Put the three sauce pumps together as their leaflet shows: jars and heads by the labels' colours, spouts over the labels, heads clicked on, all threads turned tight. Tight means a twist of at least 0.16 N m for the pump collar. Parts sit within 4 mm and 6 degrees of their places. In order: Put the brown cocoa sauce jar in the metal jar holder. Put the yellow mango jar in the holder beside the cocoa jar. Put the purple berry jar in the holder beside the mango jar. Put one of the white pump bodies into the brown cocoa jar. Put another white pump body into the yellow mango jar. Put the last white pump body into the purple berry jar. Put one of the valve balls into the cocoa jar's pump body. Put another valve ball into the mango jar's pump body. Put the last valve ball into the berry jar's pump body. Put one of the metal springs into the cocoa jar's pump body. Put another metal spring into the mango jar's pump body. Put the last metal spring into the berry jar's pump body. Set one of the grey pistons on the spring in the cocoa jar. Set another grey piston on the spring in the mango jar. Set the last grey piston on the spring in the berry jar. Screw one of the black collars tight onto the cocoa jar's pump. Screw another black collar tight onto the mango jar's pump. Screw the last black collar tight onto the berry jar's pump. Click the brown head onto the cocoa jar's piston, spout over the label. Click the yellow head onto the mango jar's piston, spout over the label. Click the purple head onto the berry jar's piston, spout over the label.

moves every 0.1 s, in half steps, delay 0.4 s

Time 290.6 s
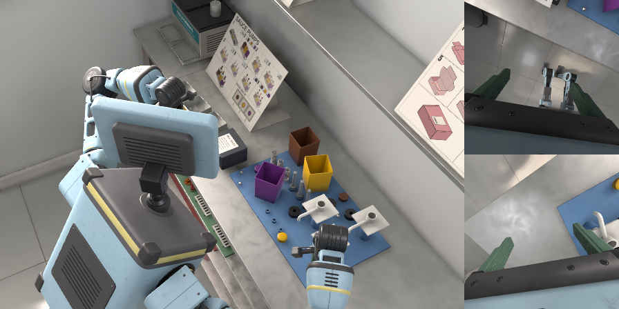C549 R567846434500600500481500598110e548819365 L457825548500600499561499421110e395797585

R499476502e506498509 L498476499e518506509
R500464500e506490509 L500464500e521494509
R500454500e505482511 L500454500501500498500e518482505
R500444500e504476512 L500446500e519478503
R500444500e503466509 L500444500e517472499
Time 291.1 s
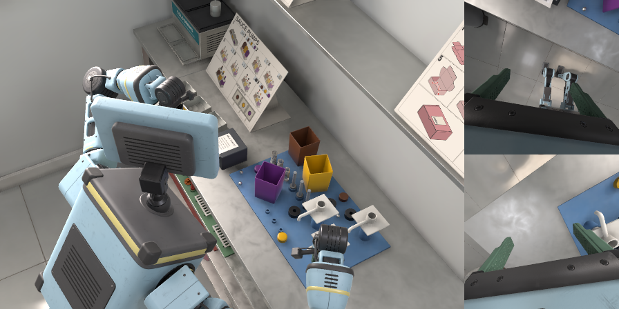C549 R567846434500600500481500598110e549819365 L457824548500600500561499421110e395798585

R500456500500500500500e499464504 L500456500e508470498
R500462500e497464501 L500462500e501468498
R500462500e496460499 L500462500e497464498
R500460500e496458499 L498460499e498460496
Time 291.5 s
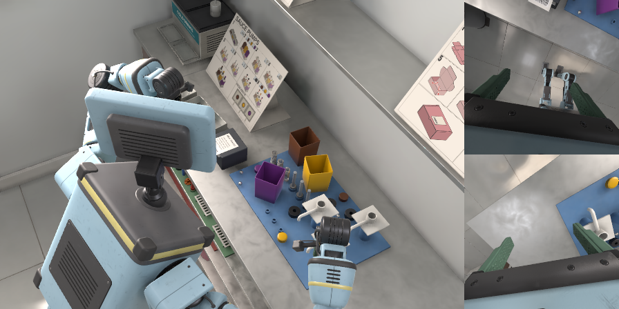C549 R567835434500600500481500598110e550815367 L456814547501600500561499421110e400795586

R499456502e497456501 L500458500e496458495
R499462502e497462501 L500462500e496462495
R500470500e496470499 L500470500e498468496
R501472498e494468498 L502472501e497468498
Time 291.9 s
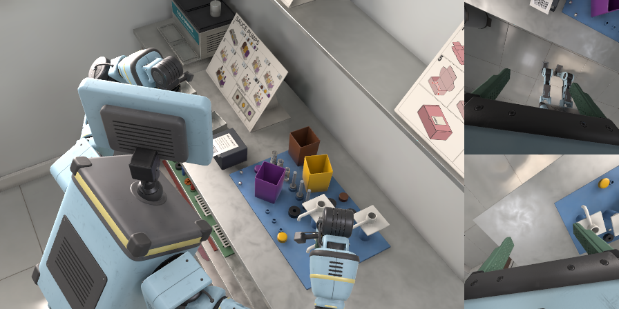C549 R567826434500600500481500598110e549807368 L456804547501600500561499421110e401787586

R502480501e493466496 L502478501e492468497
L502492501499500502500
R500504500499500502500 L502502501
hold
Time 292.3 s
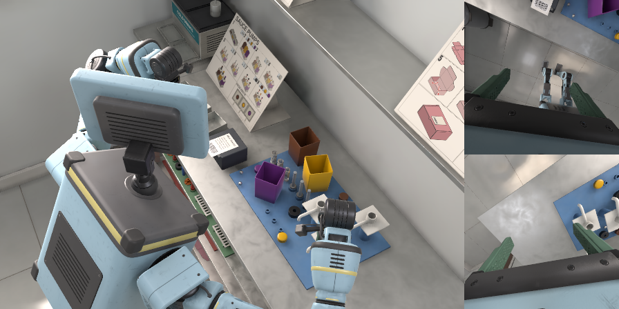C549 R567817434500600500481500598110e549798368 L456796547501600500561500421110e400779585

hold
hold
hold
R500498500 B502502503
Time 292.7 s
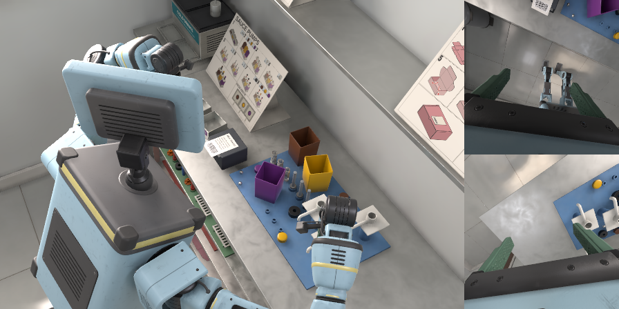C549 R567816434500600500481500598110e548794368 L457794548500600500561500421110e399775584

B505506510
B509511518
B512516525
B516521532
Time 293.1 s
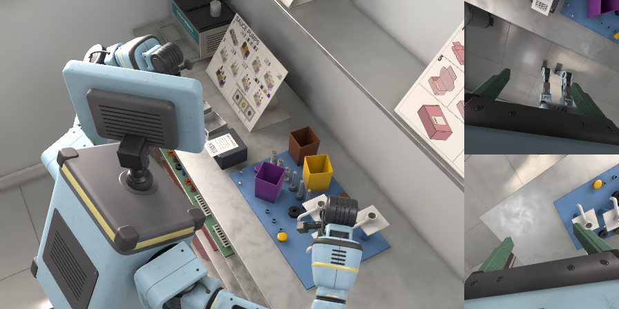C549 R567815434500600500481500598110e548794368 L457794548500600500561500421110e400775584

B519525538
B521528544
B523531548
B525534552
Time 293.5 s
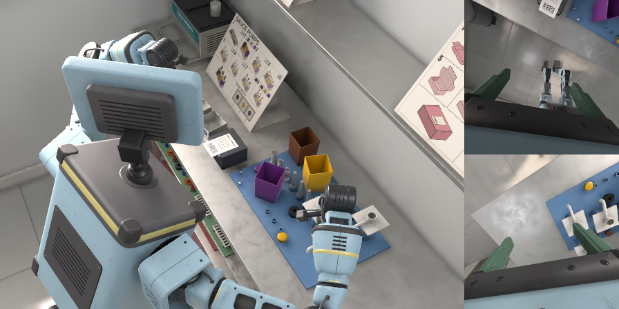C549 R568815446500600500477500597110e552794380 L452793554500600500565500424110e393775589

B527536556
B528538558
B528539559
B528538559
